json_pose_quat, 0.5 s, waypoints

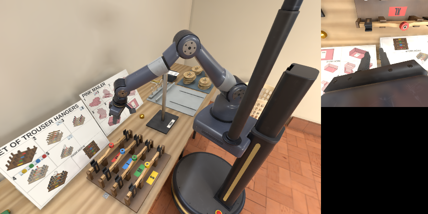R 448 485 181, 25 11 -96, -51 86 -3, 29. Base. Camera -172 795 776, 55 -58 -60, -71 -70 4
{"arm": {"position": [0.448, 0.485, 0.181], "rotation": [0.138, -0.266, 0.954, 0.021], "gripper": 0.029}, "base": [0.000, 0.000, 0.000]}

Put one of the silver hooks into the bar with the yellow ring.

{"arm": {"position": [0.527, 0.365, 0.204], "rotation": [0.105, -0.434, 0.895, 0.014]}}
